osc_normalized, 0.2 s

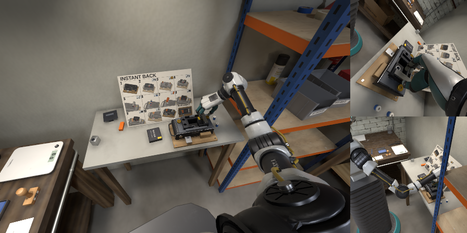R 493 -426 978, 19 1 -98, 23 97 5, 30, tips 15 24 124, 24 70 126, 6 70 125, -10 40 66, -22 39 58. Base. Head -26 46. Camera 66 -41 1537, 63 -30 -72, -44 -90 0

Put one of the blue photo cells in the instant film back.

[-0.001, -0.005, 0.055, 0.000, 0.000, 0.000, 0.37, 0.000, 0.000, 0.000, 0.000, 0.000, 0.000, 0.000, 0.000, 0.000, 0.000, 0.000, 0.000, -0.002, -0.001, 0.007, 0.000, 0.000, 0.000, 0.000, 0.000]
